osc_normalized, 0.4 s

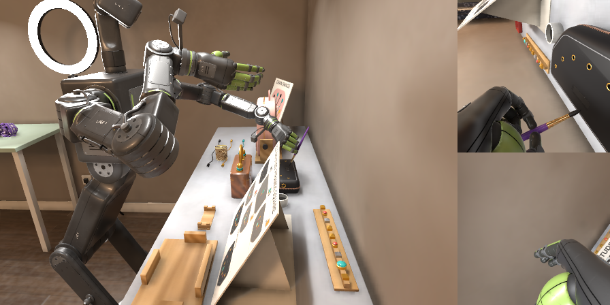R 411 -19 509, 45 89 -2, 82 -43 -38, 96, tips 15 -12 123, 21 106 124, 4 106 125, -13 107 122, -28 104 102. L 567 340 128, 82 4 -58, -6 100 -2, 0, tips 18 -35 107, 19 -54 108, 7 -45 63, -10 -43 56, -22 -42 51. Base. Camera 557 -863 577, -21 91 -35, 98 21 -5

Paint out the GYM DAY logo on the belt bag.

[-0.002, 0.002, 0.001, 0.000, 0.000, 0.000, -1.00, 0.000, 0.000, 0.000, 0.000, 0.000, 0.000, 0.000, 0.000, 0.000, 0.000, 0.000, 0.000, 0.000, 0.000, 0.000, -0.010, 0.103, -0.049, 0.000, 0.000, 0.000, 1.00, 0.000, 0.000, 0.000, 0.000, 0.000, 0.000, 0.000, 0.000, 0.000, 0.000, 0.000, 0.000, 0.000, 0.000, 0.000, 0.000, 0.000, 0.000]
